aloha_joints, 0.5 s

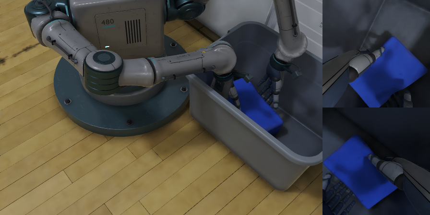R joints 93 -22 79 82 76 72 -30, 260 353 133, -30 76 -58, 27 -52 -81, 22, tips 69 88 87, 31 121 109, 6 129 115, -20 123 109, -44 104 95. L joints 161 21 -50 127 24 -41 44, 286 406 123, 8 -74 -67, 12 -66 74, 23, tips 69 -88 87, 31 -122 109, 6 -130 115, -20 -122 110, -44 -105 95. Torso joints 30. Camera 907 -61 994, -59 14 -79, 22 98 0
[2.814, 0.375, -0.872, 2.210, 0.411, -0.712, 0.774, 0.24, 0.069, -0.088, 0.087, 0.031, -0.122, 0.109, 0.006, -0.130, 0.115, -0.020, -0.122, 0.110, -0.044, -0.105, 0.095, 1.631, -0.390, 1.385, 1.434, 1.318, 1.252, -0.528, 0.23, 0.069, 0.088, 0.087, 0.031, 0.121, 0.109, 0.006, 0.129, 0.115, -0.020, 0.123, 0.109, -0.044, 0.104, 0.095, 0.030]

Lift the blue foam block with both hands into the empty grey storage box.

[2.793, 0.413, -0.862, 2.206, 0.415, -0.684, 0.753, 0.08, 0.068, -0.087, 0.087, 0.030, -0.116, 0.112, 0.005, -0.126, 0.117, -0.020, -0.121, 0.111, -0.044, -0.105, 0.095, 1.604, -0.390, 1.368, 1.431, 1.305, 1.218, -0.522, 0.08, 0.068, 0.088, 0.087, 0.032, 0.116, 0.111, 0.006, 0.125, 0.118, -0.020, 0.123, 0.109, -0.044, 0.104, 0.095, 0.030]
